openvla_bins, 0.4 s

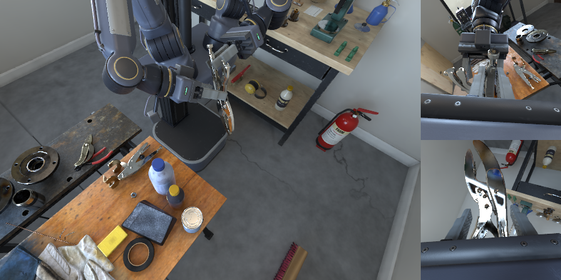R 11 -126 531, 84 3 55, -48 -44 76, 64. L 9 -195 516, -73 67 -13, -48 -37 79, 17. Camera 717, 7 -51 -86

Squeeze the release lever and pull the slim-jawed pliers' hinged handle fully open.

119 112 91 139 122 131 100 128 128 128 128 128 128 0
